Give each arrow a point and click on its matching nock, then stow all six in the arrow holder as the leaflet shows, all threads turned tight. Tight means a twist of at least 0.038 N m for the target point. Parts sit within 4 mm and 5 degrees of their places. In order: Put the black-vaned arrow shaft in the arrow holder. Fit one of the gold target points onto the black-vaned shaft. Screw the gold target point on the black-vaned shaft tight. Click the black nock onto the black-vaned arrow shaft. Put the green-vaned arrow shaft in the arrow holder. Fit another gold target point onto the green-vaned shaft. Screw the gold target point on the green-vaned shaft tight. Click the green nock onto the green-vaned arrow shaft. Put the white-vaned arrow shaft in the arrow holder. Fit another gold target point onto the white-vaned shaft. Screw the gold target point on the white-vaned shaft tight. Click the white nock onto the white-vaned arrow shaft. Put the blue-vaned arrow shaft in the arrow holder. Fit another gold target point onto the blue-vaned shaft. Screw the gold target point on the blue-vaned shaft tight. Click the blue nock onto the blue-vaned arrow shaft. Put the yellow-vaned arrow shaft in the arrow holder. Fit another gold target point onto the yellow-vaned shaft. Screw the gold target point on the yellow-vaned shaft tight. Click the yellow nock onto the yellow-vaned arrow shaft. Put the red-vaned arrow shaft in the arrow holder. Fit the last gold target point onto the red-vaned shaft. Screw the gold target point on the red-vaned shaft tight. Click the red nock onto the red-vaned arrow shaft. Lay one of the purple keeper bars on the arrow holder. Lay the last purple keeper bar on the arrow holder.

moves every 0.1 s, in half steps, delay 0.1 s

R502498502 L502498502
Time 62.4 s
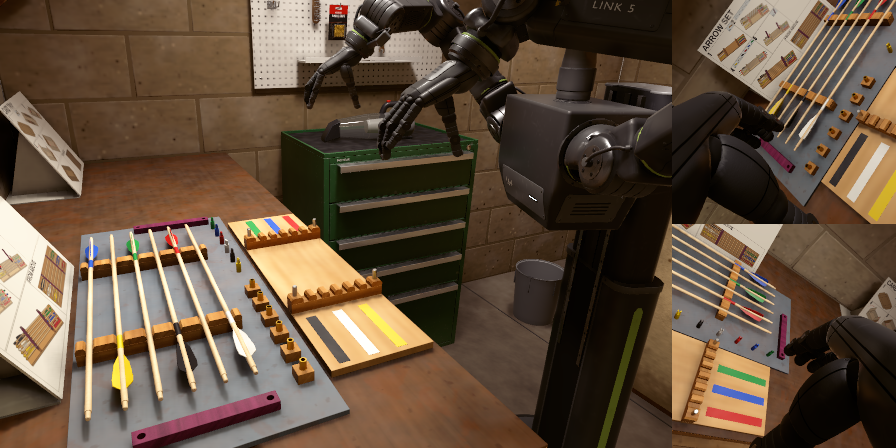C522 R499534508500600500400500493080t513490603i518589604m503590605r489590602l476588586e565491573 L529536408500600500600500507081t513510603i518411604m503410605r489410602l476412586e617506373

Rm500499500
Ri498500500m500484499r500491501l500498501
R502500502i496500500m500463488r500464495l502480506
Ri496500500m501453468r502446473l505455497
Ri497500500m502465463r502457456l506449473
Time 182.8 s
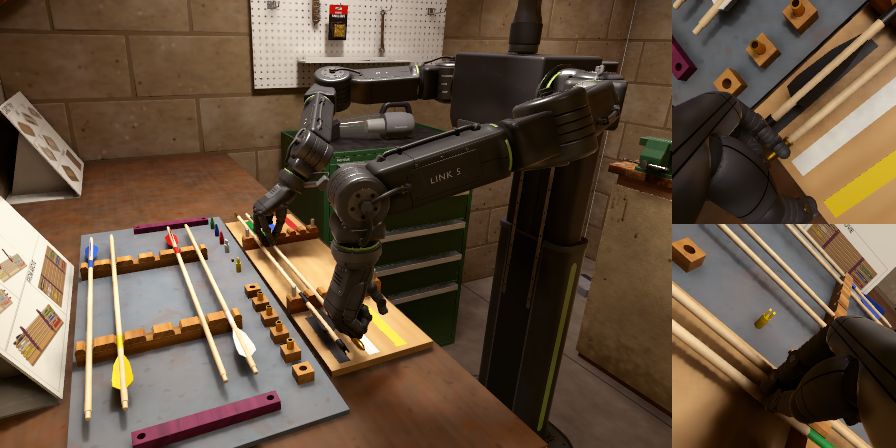C522 R468601481499600499410499456000t512536605i521541605m505544606r492534552l482533547e498532563 L513597398555579527571439534022t513487604i513440605m505464562r492466555l482468550e574530414

L520522510i500490501
L522524510i500488501
L523526512i500487501
R500534502 L520526510i500485501
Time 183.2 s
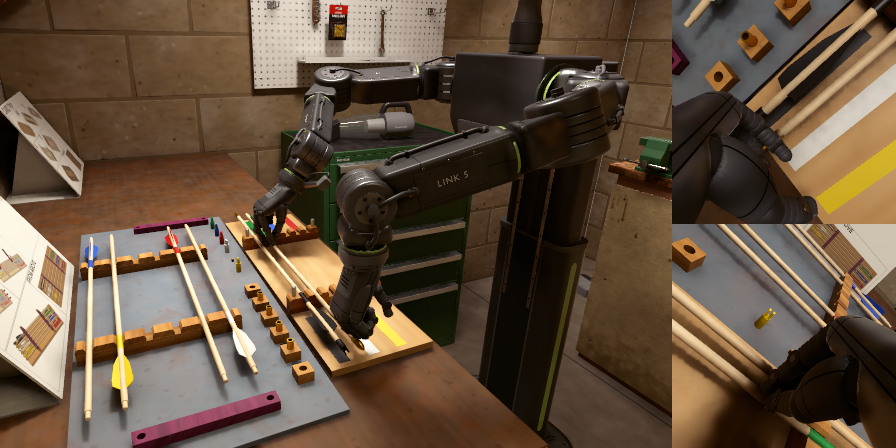C522 R468601481499600499410499456000t512536605i521541605m505544606r492534552l482533547e498532563 L515599399554580526572440535022t513487604i513442605m505464562r492466555l482468550e578529411

L516522509i500485500
R500534502502500498500 L520506510i500486499
L522486510i500487499
L507468503
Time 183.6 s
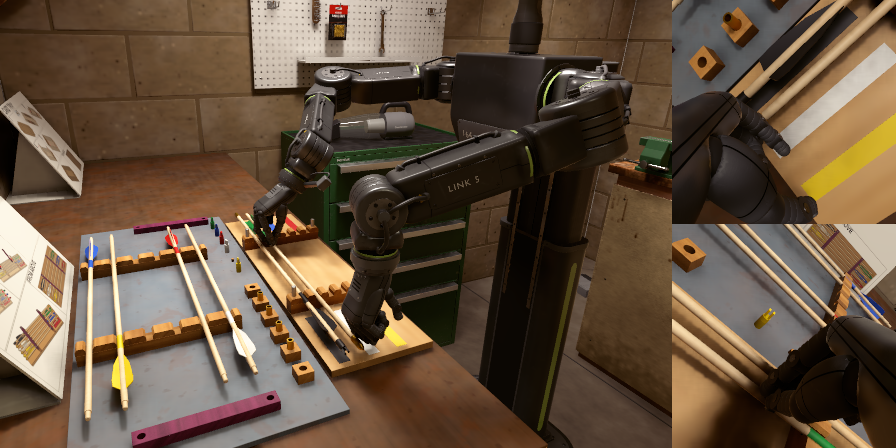C522 R468601481499600499410499457000t512536605i521541605m505544606r492534552l482533547e498532563 L520601402554580526572440535026t513487604i513433606m505464562r492466555l482468550e582529409

L485456495i500501500
L463466485i500508500
L449482479i500509500
L451510479
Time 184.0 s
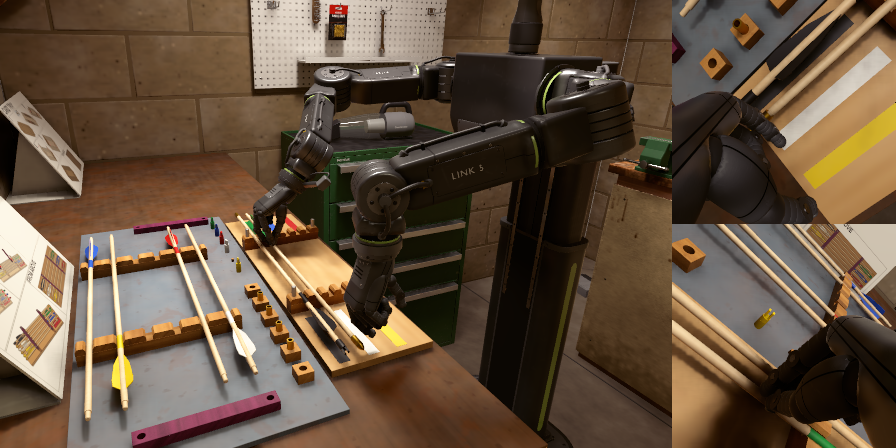C522 R468601481499600499410499457000t512536605i521541605m505544606r492534552l482533547e498532563 L519595401555579527571439534029t513487604i513428605m505464562r492466555l482468550e582527409

L463530485
L483534495
L502528502e502504500
L516524507
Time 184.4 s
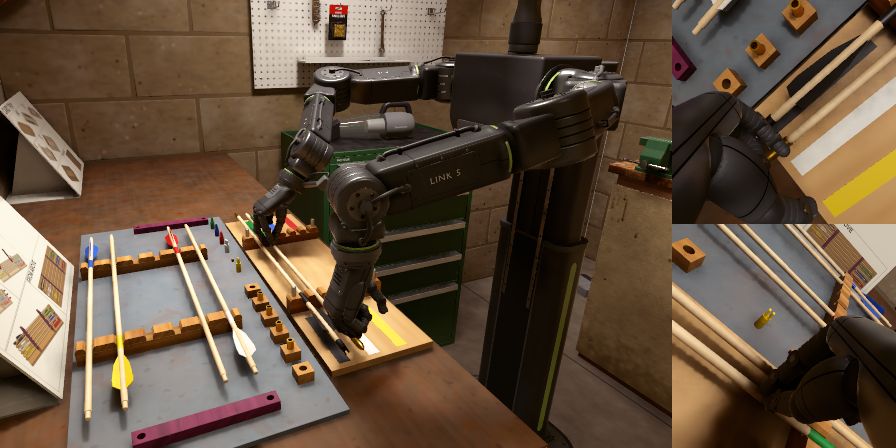C522 R468601481499600499410499457000t512536605i521541605m505544606r492534552l482533547e498532563 L513597398555579527571438534023t513487604i513439604m505464562r492466555l482468550e574530414

L520522508i499491502
L522524510i499489502
L525528512i499488501
L524528510i499486501
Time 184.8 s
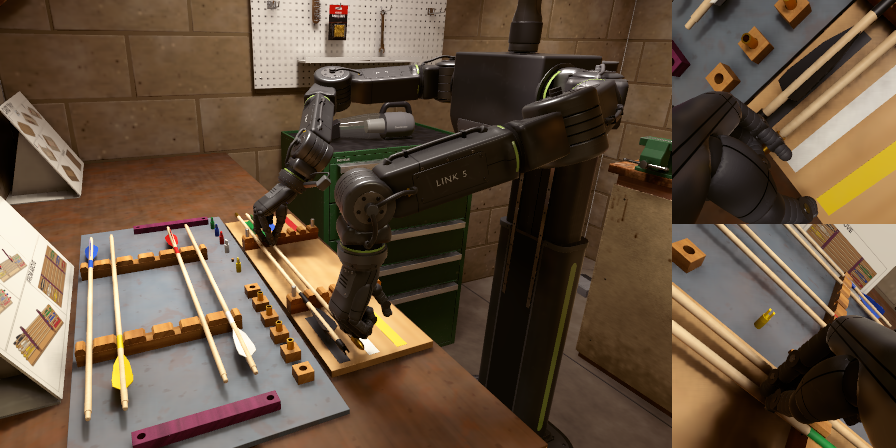C522 R468601481499600499410499457000t512536605i521541605m505544606r492534552l482533547e498532563 L515599400554580526572440534022t513487604i513441605m505464562r492466555l482468550e578529412

L518522509i499486500
L522506510i499486500
L524486510
L509468502i500492499
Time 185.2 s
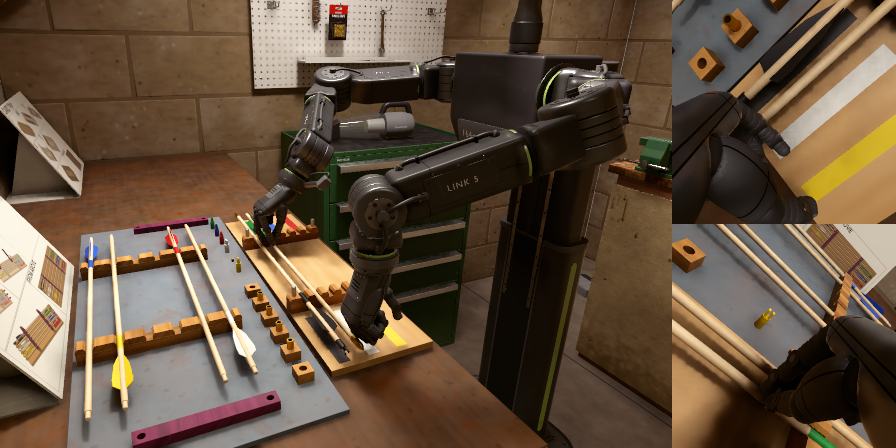C522 R468601481499600499410499457000t512536605i521541605m505544606r492534552l482533547e498532563 L519601402554580526572440534025t513487604i513436606m505464562r492466555l482468550e582529409

L487456494i500503499
L463466485i501507500
L449484479i501507500
L451510479i500505500
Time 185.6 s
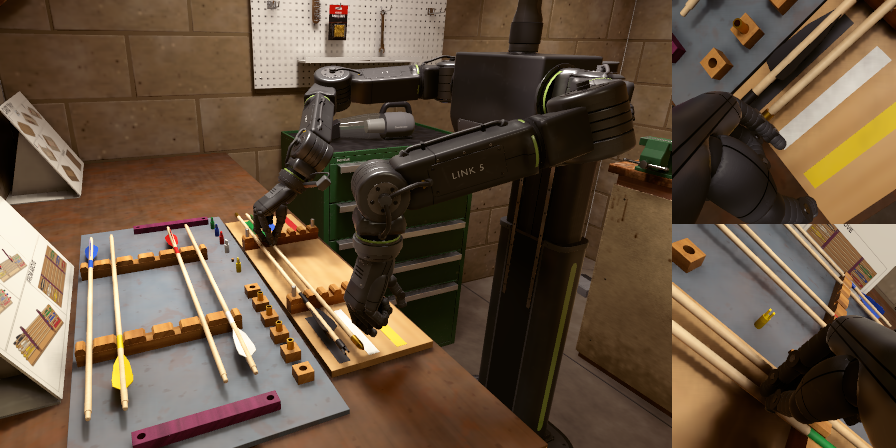C522 R468601481499600499410499457000t512536605i521541605m505544606r492534552l482533547e498532563 L520595401555579527571439534028t513487604i512430605m505464562r492466555l482468550e582527409

L463530485
L483534495
L502528502
L516524509i500494501e518498486
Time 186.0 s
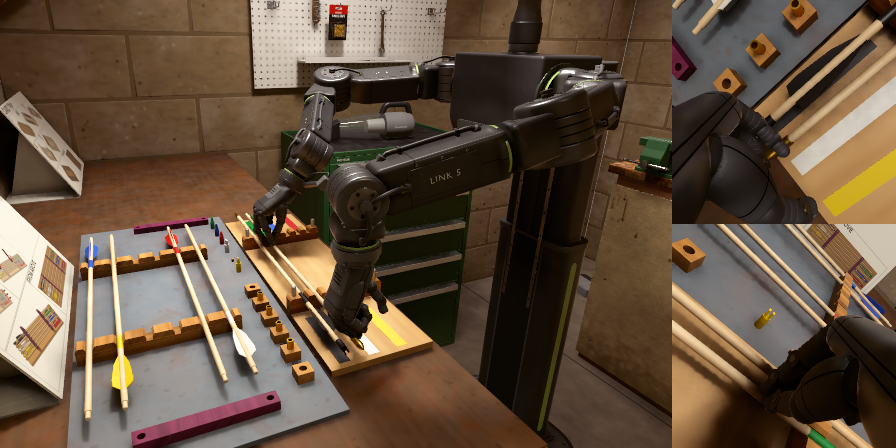C522 R468601481500600499410499457000t512536605i521541605m505544606r492534552l482533547e498532563 L513597398555579527571438534023t513487604i513439604m505464562r492466555l482468550e574530414

L520522510i500491501e523494483
L522524510i500489501e528494485
L523528512i500488501
L522528510i500487501
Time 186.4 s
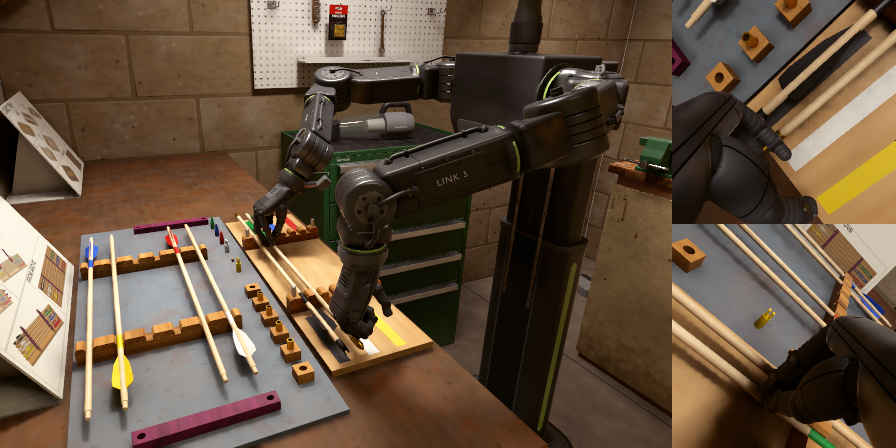C522 R468601481499600499410499457000t512536605i521541605m505544606r492534552l482533547e498532563 L516599400554580526572440535022t513487604i513442604m505464562r492466555l482468550e578529412

L518522509i500486501
L522506510i500486500
L525486512
L509468504i500492499
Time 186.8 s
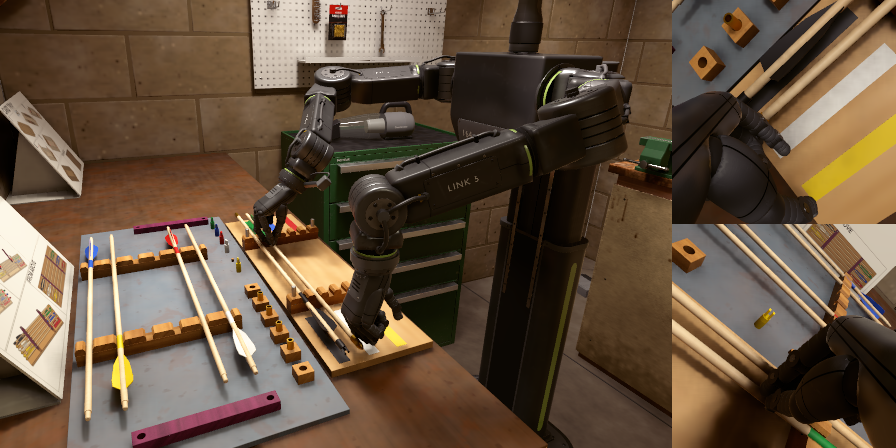C522 R468601481499600499410499457000t512536605i521541605m505544606r492534552l482533547e498532563 L520601402554580526572440535026t513487604i513433606m505464562r492466555l482468550e582529409

L485456495i500502500
L461466485i500507500
L449480479i500508500
L460496483
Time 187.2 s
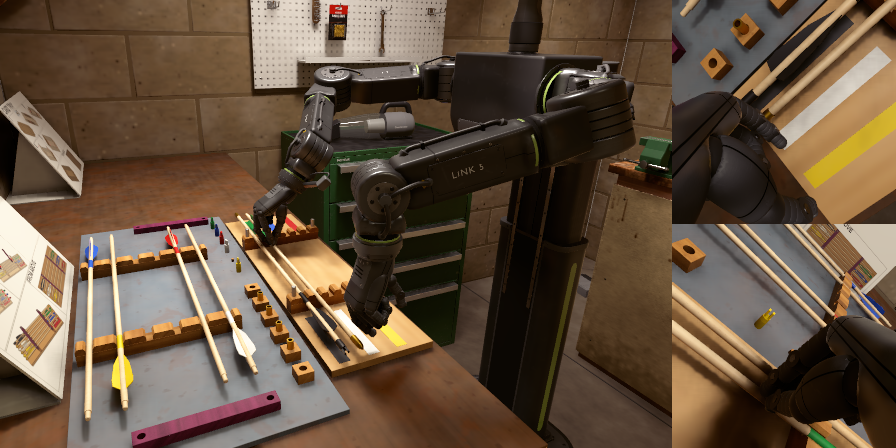C522 R468601481499600499410499457000t512536605i521541605m505544606r492534552l482533547e498532563 L519595401555579527571439534028t513487604i513429605m505464562r492466555l482468550e582526409

hold
hold
L496502499
hold
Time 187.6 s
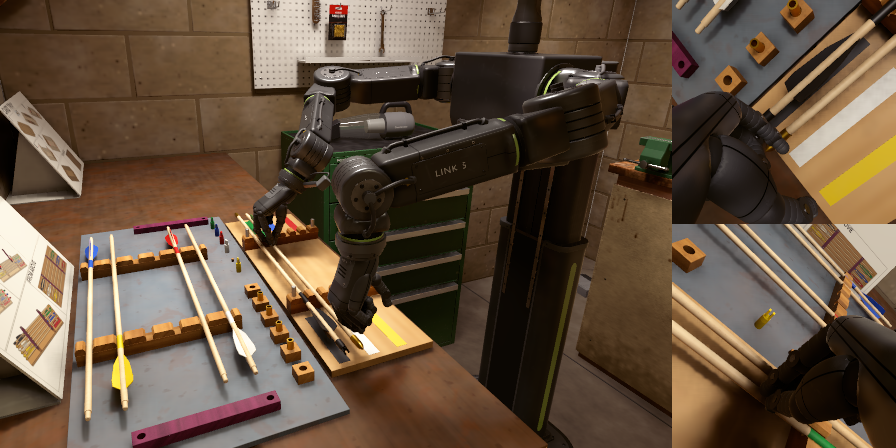C522 R468601481500600499410499457000t512536605i521541605m505544606r492534552l482533547e498532563 L515594399556579527571438534026t513487604i513434605m505464562r492466555l482468550e577528412

hold
L489516496
R500536502 L484530493
L491532498
L503526504
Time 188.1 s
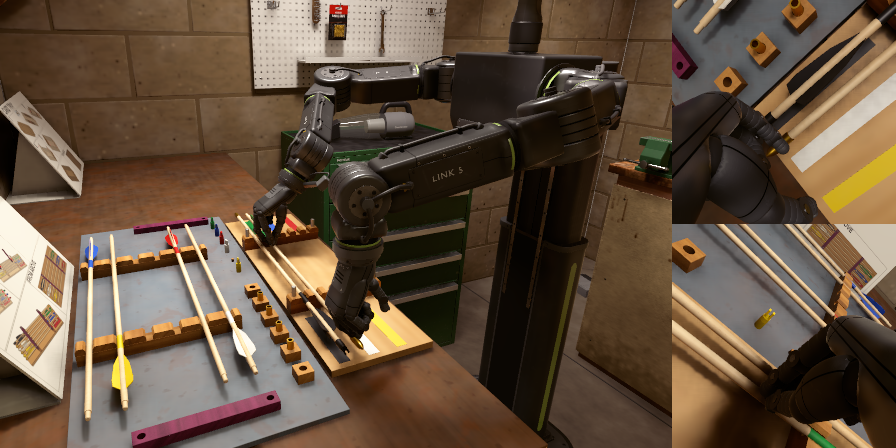C522 R468601481499600499410499457000t512536605i521541605m505544606r492534552l482533547e498532563 L514596399555579527571438534026t513487604i513434605m505464562r492466555l482468550e575529413

R500534502 L516522509
L523520512i499493501e525492481
R500534502 L525522512i499491501
L525526514
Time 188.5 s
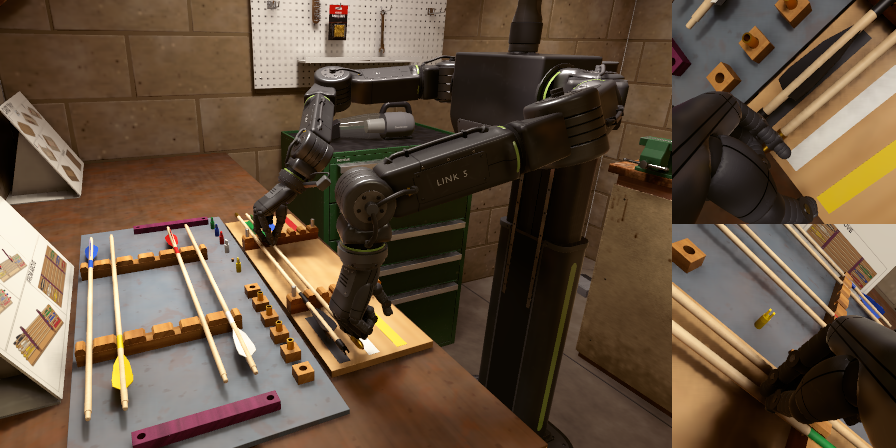C522 R468601481499600499410499457000t512536605i521541605m505544606r492534552l482533547e498532563 L515598400554580526572440535024t513487604i512438605m505464562r492466555l482468550e577529412

L522532510i500492500
L509526502i500491500
R498536500 L500524500
L498526500i500490500
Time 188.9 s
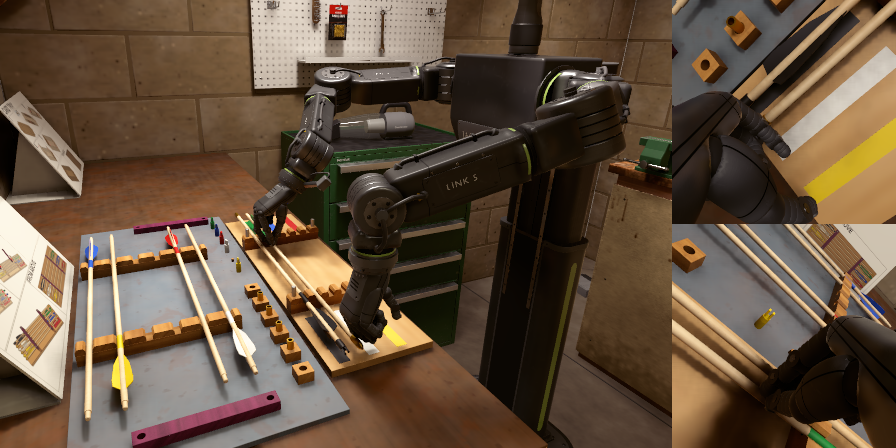C522 R468601481499600499410499457000t512536605i521541605m505544606r492534552l482533547e498533563 L519601401554580526572440535024t513487604i513438605m505464562r492466555l482468550e581529410

L500530500
R496538499 L502530500i500488500
L502532500
L502532500i500486499
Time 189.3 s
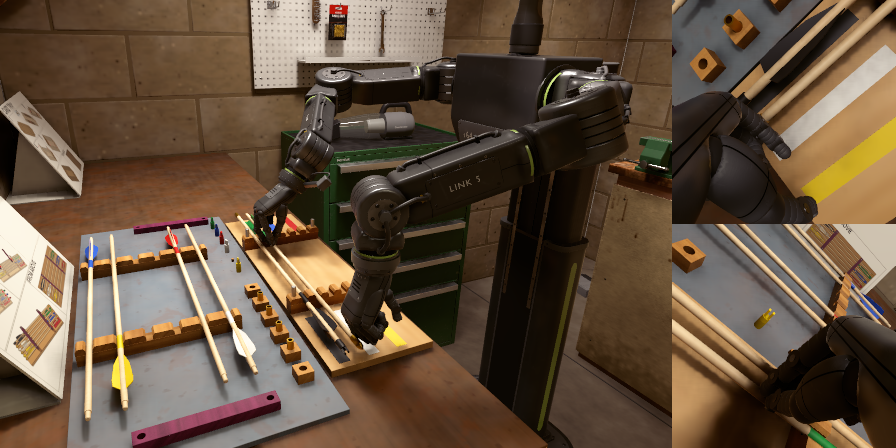C522 R468601481499600498410498457000t512536605i521541605m505544606r492534552l482533547e498533563 L519602402553581526573441535024t513487604i513438606m505464562r492466555l482468550e581529409

hold
Li500486498
hold
L499530496504502489500i501485499
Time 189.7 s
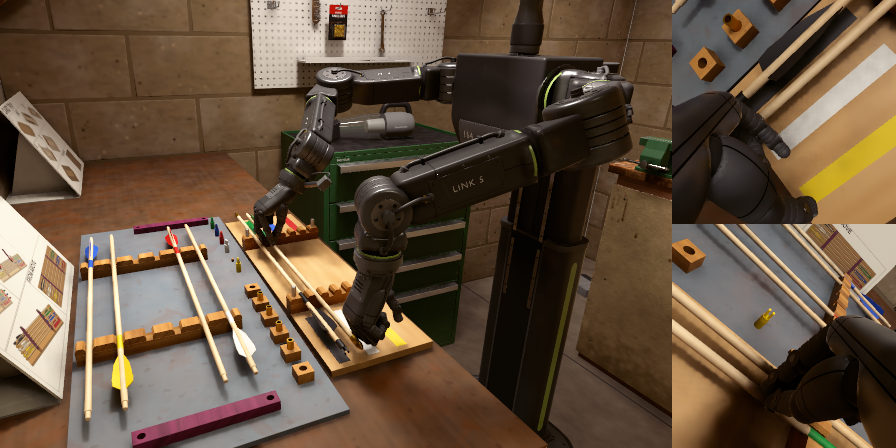C522 R468601481499600498410498457000t512536605i521541605m505544606r492534552l482533547e498533562 L520602402551582525574443536024t513487604i512438605m505464562r492466555l482468550e582530409

Li501484499
L497530496i501484499
R496536499 L500524498
R498534500 L504516501i501484498
R500534500 L511504504
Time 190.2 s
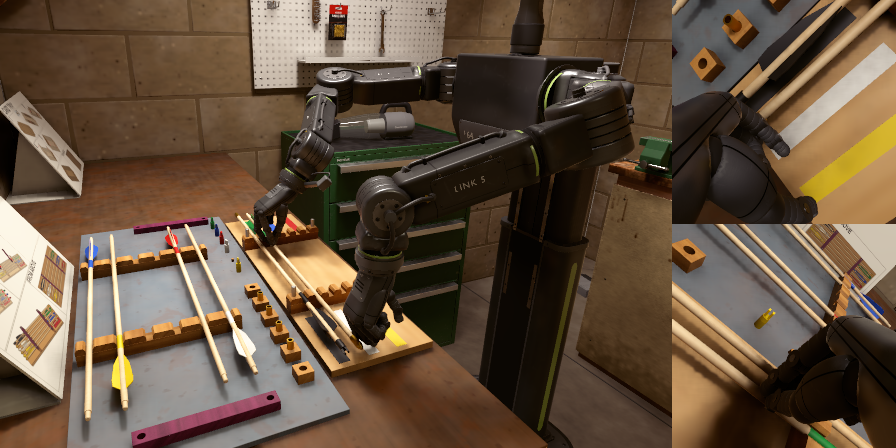C522 R468601481499600498410498457000t512536605i521541605m505544606r492534552l482533547e498533562 L520602402551582525574443535025t513487604i512436606m505464562r492466555l482468550e583529409

L518488507i501486498
R500522502 L516474507
R500502502 L509460506i501496499
R501480504e499482504 L503452504i500508501
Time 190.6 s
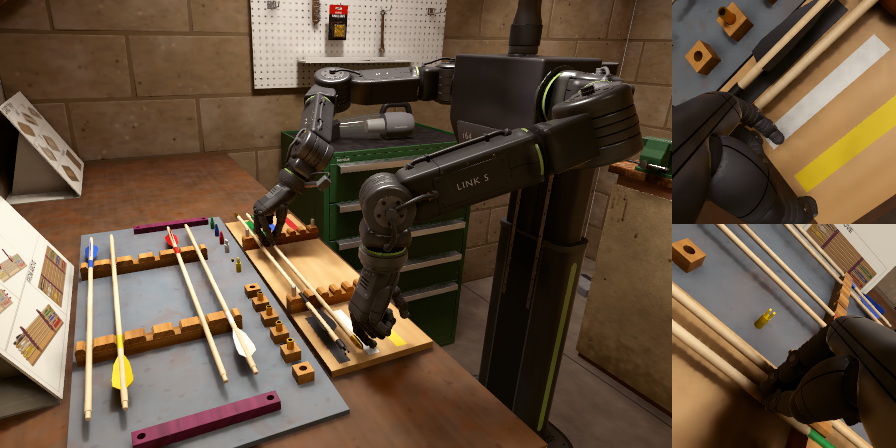C522 R468601481499600499410499457000t512536605i521541605m505544606r492534552l482533547e498533563 L522601403553581526573441534031t513487604i513423604m505464562r492466555l482468550e586528407

R501460504e499470504 L503452504i499512502e502470500
R503454504t501505499i499500500m500498499 L503460506i499511501e502470502
R505464503t501502499i499501500r500500501l500500501 L507474505e496478503
Rt501505499i499499500m500497499r500500502 Li500503500
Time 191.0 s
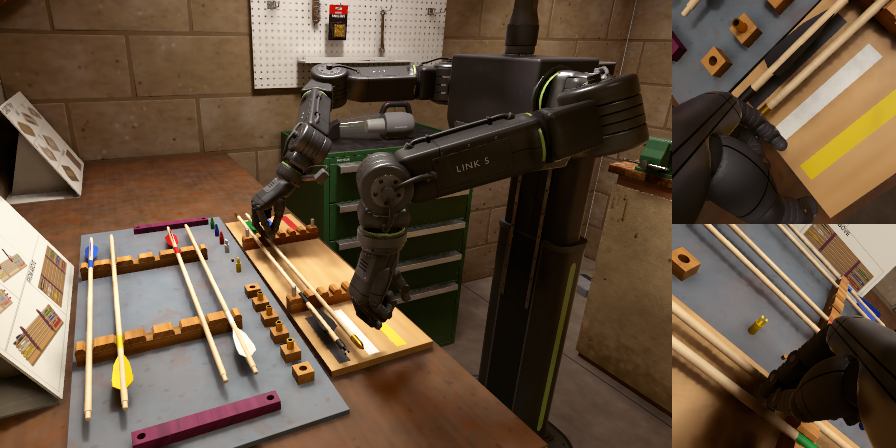C522 R467597481500600500410500457000t512537605i521540605m505543606r492534552l482533547e497529564 L522594403555579526571439534028t513487604i513430605m505464562r492466555l482468550e587523407

Rt501507498m500496498
Rt501509497i499496499r500501500
Rt501506498i499497499r500500499
Rt501503499i499498499m499498499
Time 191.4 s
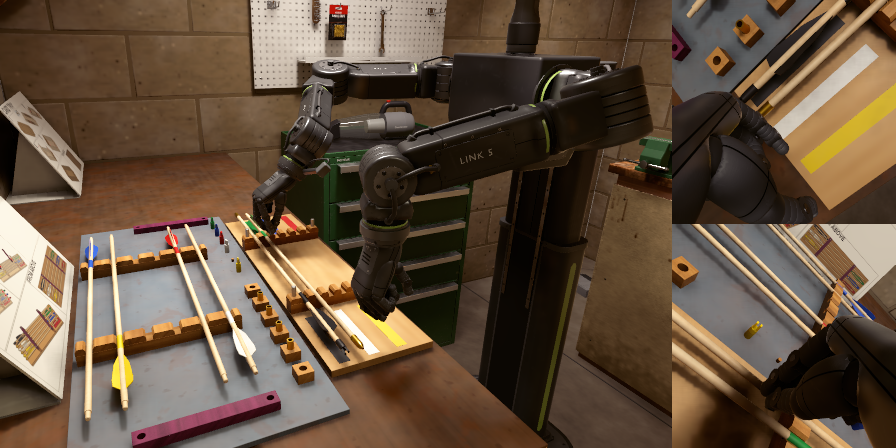C522 R468594481500600500410500457000t512537605i521542605m506543606r492534553l482533548e497528564 L523591403556579526571438534026t513487604i513434605m505464562r492466555l482468550e587522407

Rt500501500i499500500r500500501
R503500506t501502499 L505498505
Rl500500501 L505498505
Rt501503499r500500501 L505498505
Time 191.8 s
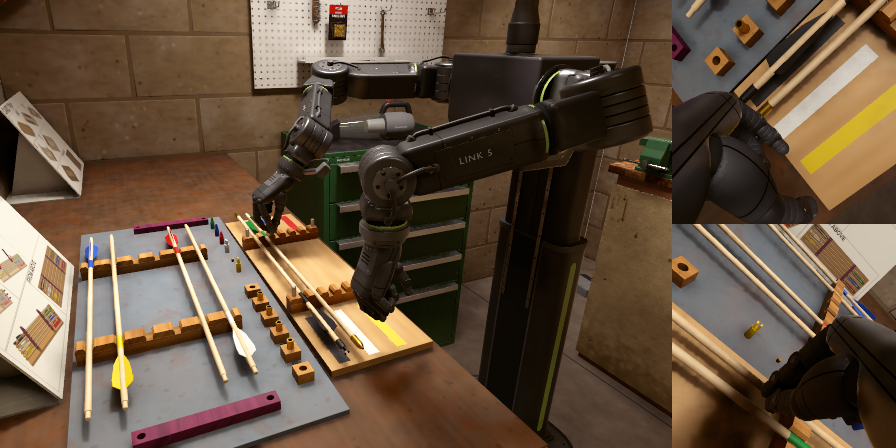C522 R468594481500600500410500457000t512536605i520541605m505543606r492534554l482533548e497528565 L523592403556579526571438534026t513487604i513434605m505464562r492466555l482468550e588522407

Rt501503499i500499499 L505498505
hold
hold
L502500502
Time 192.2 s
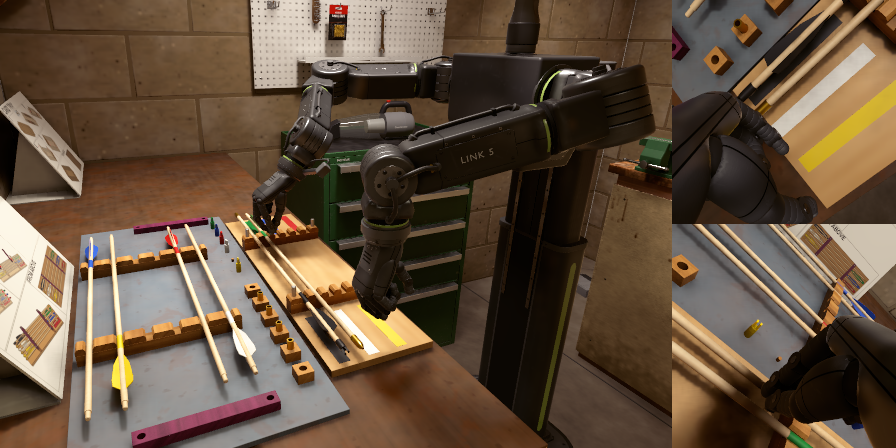C522 R468594481500600500410500457000t512536605i520541605m505543606r492534554l482533549e497528565 L523591403556579526571438534026t513487604i513434605m505464562r492466555l482468550e588521406

Rt501504499
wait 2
Ri500502501
Rt501496501i502509503m500495496
Rt501481503i502525504m499489483
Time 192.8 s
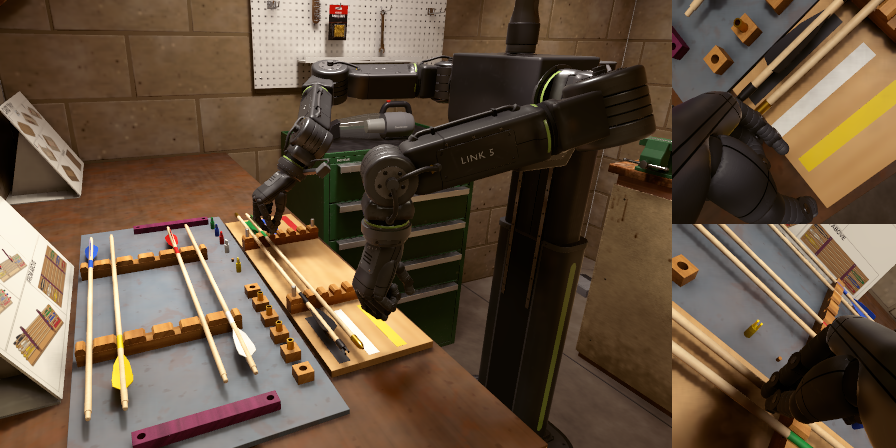C522 R468594481500600500410500457000t512535605i520540605m505543605r492534554l482533549e497528565 L523591403556579527571438534026t513487604i513434605m505464562r492466555l482468550e588521406

Rt499467501i498538501m499490468
Rt499463498i494535498m500497466r500500501l501500501
Rt501473497i494523496m501503477
Rt501483496i495514496
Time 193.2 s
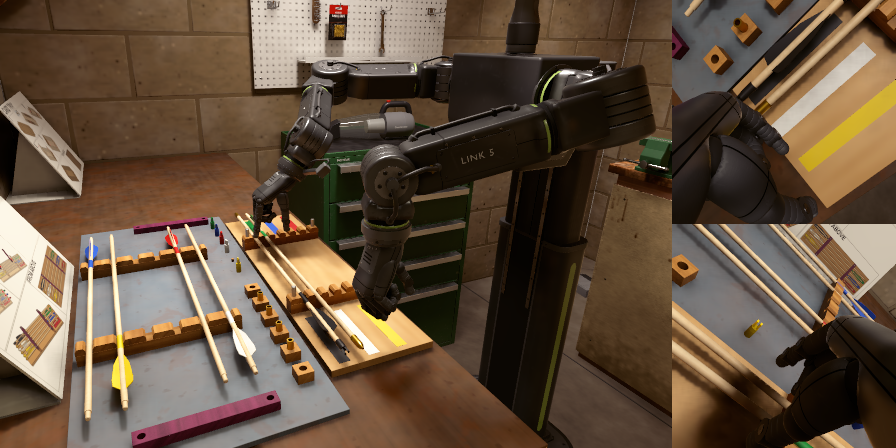C522 R468594481500600500410500457042t512501606i517579607m504533570r492534555l482533550e497528565 L523591403556579527571438534026t513487604i513434605m505464562r492466555l482468550e588521406

Ri497509497
Rm500502497
Ri499502499
Rt500499500 Lt500501500i500498500m500500501
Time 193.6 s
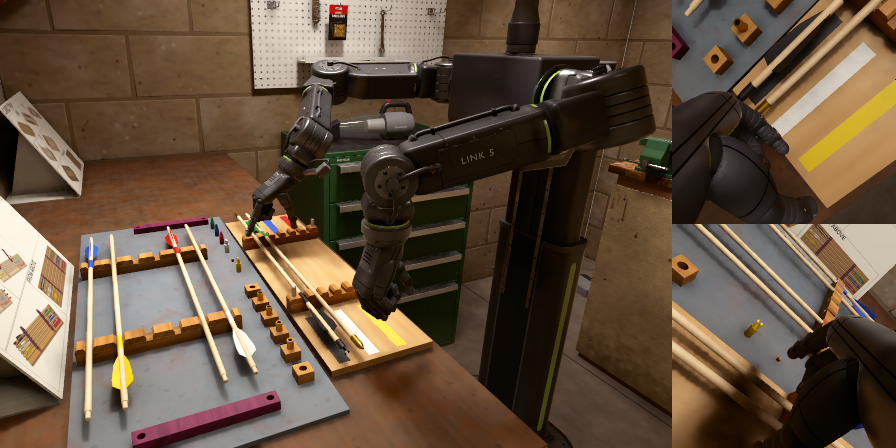C522 R468594481500600500410500457060t513490603i513589604m505536563r492534555l482533550e497528565 L523591403556579526571438534026t513487604i513434605m505464562r492466555l482468550e588521406

Lt500506501i502492501m500499511
Lt500515501i504487501m499486531
Lt500520499i505481499m500466539
Lt500517498i505487499m501455529
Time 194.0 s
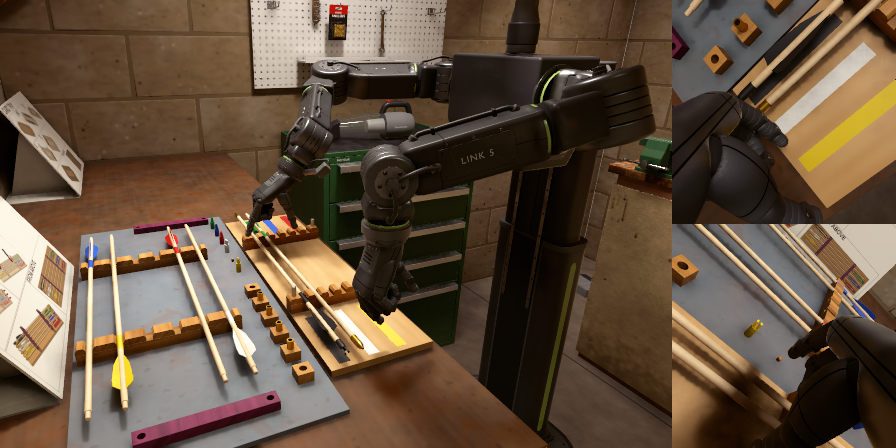C522 R468594481500600500410500457061t513489603i513589604m505537562r492534555l482533550e497528565 L523591403556579527571438534044t513497605i515424606m504458585r492466555l482468550e588521406

Li504490498m501463512
Lm501477502
Lm500489500
hold
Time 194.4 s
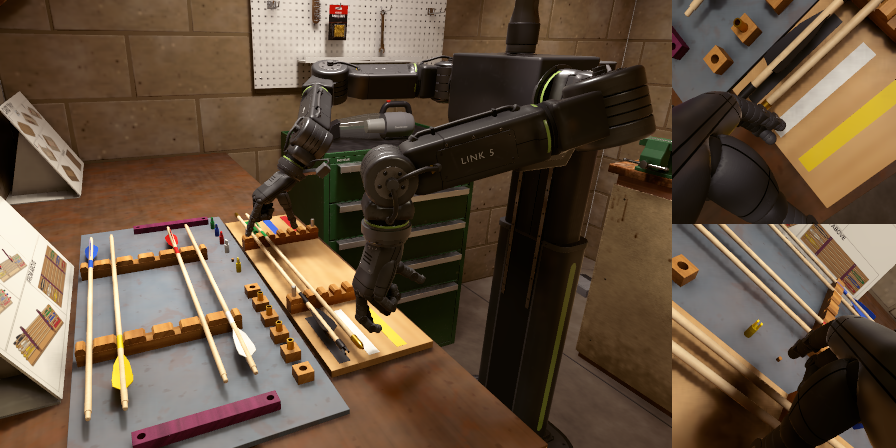C522 R468594481500600500410500457061t513489603i513589604m505537562r492534555l482533550e497528565 L523591403556579527571438534081t513510603i520411604m505414605r492466555l482468550e588521406

hold
hold
R480482524507500505500t500505502i499490502 L481498528494500511500t500491501i500508501m500505500
R458468545514500508500t500510501i499484501 L457498553488500523500
R435466565522500510500t500512501i500484501 L441496574486500531500t500492501i500507501m500505500
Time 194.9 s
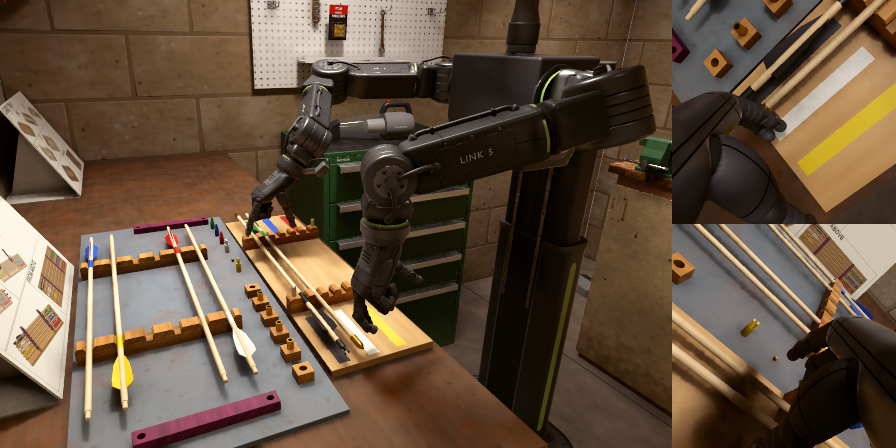C522 R467594482500600501410500456059t513490603i513587604m505537562r492534555l482533550e497527565 L523592404555580526572439534081t513509604i520413605m505412605r492466555l482468550e588521406

R423478576525500512500t500510500i500488500 L436496581484500534500t500495500i500506500m500505500
R417492579527500513500i500488500e500486512 L434496582484500536500t500495500i500505500m500505500e474488513
R417500577529500515500t500503499i500488500 L434498582484500536500t500495500i500505500m500505500e470490516
R419502576529500515500t500504498i500488500 L436498579484500536500t500494500i500505500m500505500e461488522
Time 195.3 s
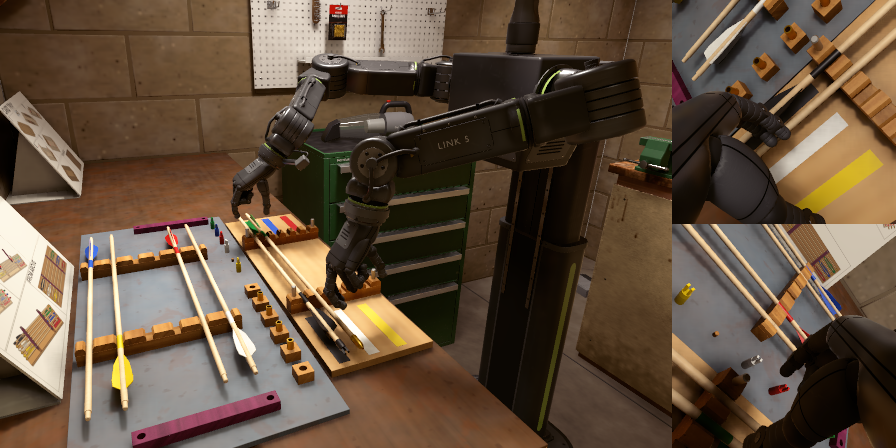C522 R453590495493598516410500456034t513504605i512566605m505537562r492534555l482533550e497524569 L510592417537591517582459540064t513498604i520423605m505420605r492466555l482468550e586520408

R421504576529500515500t500509499i500495500 L436500581484500536500t500495500i500505500m500505500
R423504576527500515500t500510500i500495500 L438500581484500536500t500495500i500505500m500505500
R421506576527500515500t500512500 L436500581484500536500t500495500i500505500m500505500
R421506576527500515500t500511500e500506492 L436500579484500536500t500496500i500505500m500505500
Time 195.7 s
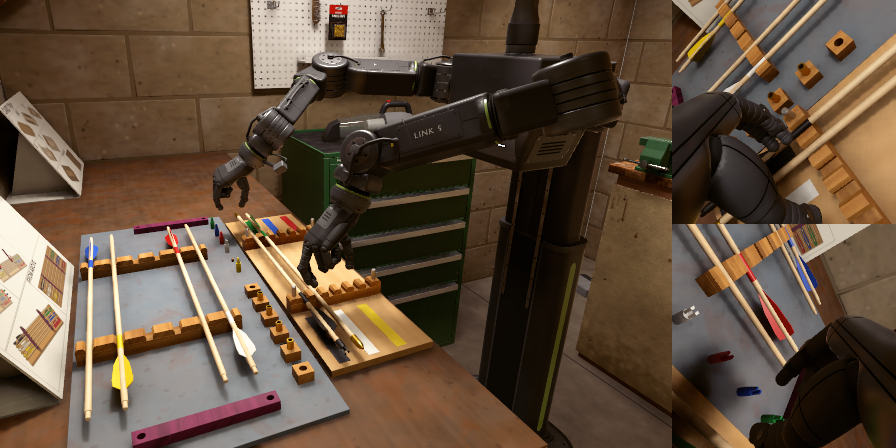C522 R439590508485594532410500456022t513513604i513558605m505537562r492534555l482533550e497524570 L498592430518598508588480542053t513492604i520429605m505426605r492466555l482468550e580518411

R426506571527500513500t500502500i500495499 L439500577486500533500t500496500i500505500m500505500
R448502550520500510500t500505499i501491498m500500498r500500498l500500498 L457500555490500524500t500496500i500505500m500505500
R475500527t500503500i500501500m500500501r500499500l500499500 Lt500496500i500505500m500505500
Ri500499500m500500501l500499500 Lt500496500i500505500m500505500
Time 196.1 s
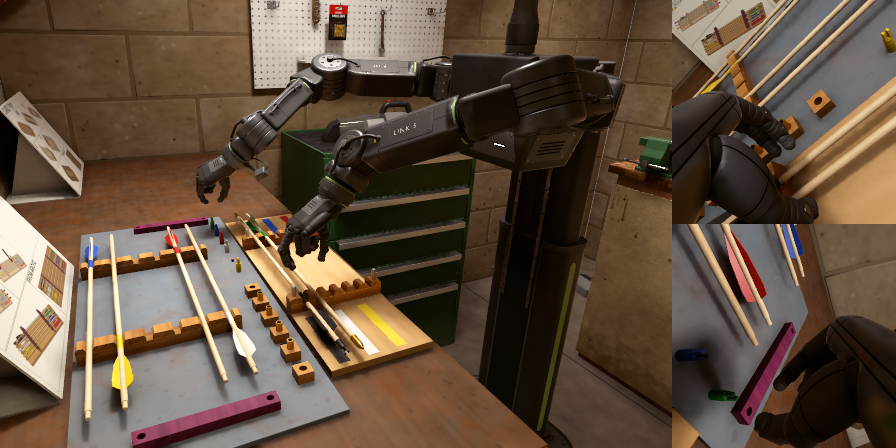C522 R427591519479587544410500456011t513520604i513551604m505537561r492534554l482533549e497525570 L488592441502600500590499543041t513487604i520435605m505432605r492466555l482468550e572519416

Rt500507499i500497499m500500499r500500499l500500499 Lt500496500i500505500m500505500
Rt499500500i500502500m501500500r500500501l500501500 Lt500496500i500505500m500505500
Rt500499500m500500501 Lt500496500i500505500m500505500
Ri499505501m500500501l500500501 Lt500496500i500505500m500505500
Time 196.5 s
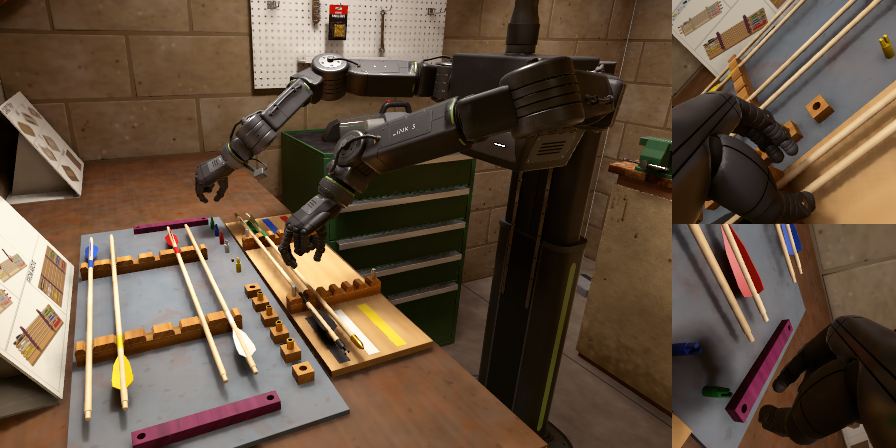C522 R427591520478587545410500456007t513524604i513552604m505537561r492533555l482533549e497525569 L488592442500600500590500543031t513483604i520442605m505438605r492466555l482468550e571520417

Lt500496500i500505500m500505500
R502498500 L502498498t500496500i500505500m500505500
Lt500496500i500505500m500505500
Lt500495500i500505500m500505500
